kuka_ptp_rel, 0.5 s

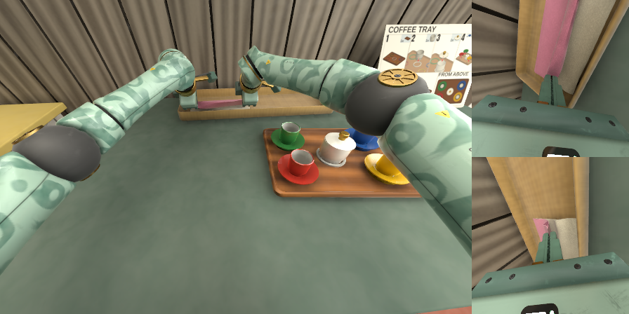R joints 121 6 -107 44 -119 63 -60, 858 -103 53, 66 0 -75, -75 0 -66, 2. L joints 107 6 -68 46 68 -78 -27, 857 93 55, 67 -2 -74, -74 -2 -67, 2. Torso joints 95. Base. Head -6 46. Camera 273 -8 342, 69 -7 -72, -10 -100 0

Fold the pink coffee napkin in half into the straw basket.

R: PTP_REL {A1 -0.81, A2 -1.83, A3 0.48, A4 -4.40, A5 3.81, A6 4.18, A7 -6.69}
R: GRIP(3.5)
L: PTP_REL {A1 0.09, A2 -1.87, A3 1.20, A4 -3.90, A5 3.73, A6 -3.52, A7 -1.97}
L: GRIP(3.3)
